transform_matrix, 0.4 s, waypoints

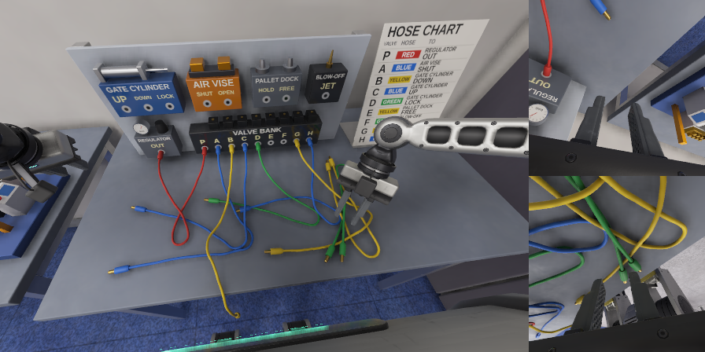R 309 -233 77, -38 32 -87, -64 -77 0, 30. L 449 380 178, 47 17 -87, -34 94 0, 30. Base. Head -7 52. Camera 114 -9 513, 61 -8 -79, -12 -99 0
right matrix: 0.671 -0.637 -0.379 0.309 -0.551 -0.771 0.319 -0.233 -0.496 -0.005 -0.868 0.077; gripper: 0.030
left matrix: -0.816 -0.340 0.468 0.449 -0.295 0.941 0.168 0.380 -0.497 -0.001 -0.868 0.178; gripper: 0.030
base: 0.000 0.000 0.000
head: -0.122 0.907

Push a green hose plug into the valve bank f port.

right matrix: 0.790 -0.412 -0.455 0.284 -0.356 -0.911 0.207 -0.238 -0.500 -0.002 -0.866 0.074
left matrix: -0.816 -0.340 0.468 0.449 -0.295 0.940 0.168 0.380 -0.497 -0.001 -0.868 0.178
head: -0.123 0.904
